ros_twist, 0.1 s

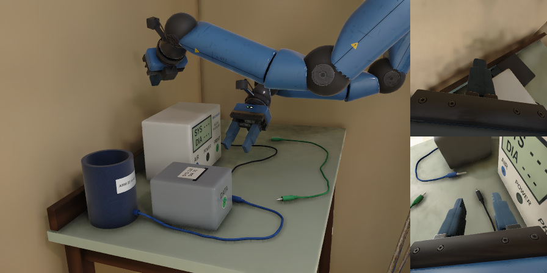R 545 75 80, 17 80 -57, 98 -20 0, 46. L 770 75 243, 62 -52 -59, -64 -77 0, 0. Base. Camera 251 1019 421, 36 -88 -31, -93 -36 -4

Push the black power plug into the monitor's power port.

right_twist: {linear: {x: -0.001, y: 0.004, z: -0.040}, angular: {x: 0.00, y: 0.00, z: 0.00}}
right_gripper: {position: 0.046}
left_twist: {linear: {x: 0.002, y: -0.001, z: -0.035}, angular: {x: 0.00, y: 0.00, z: 0.00}}
left_gripper: {position: 0.000}
cmd_vel: {linear: {x: 0.000, y: 0.000}, angular: {z: 0.00}}
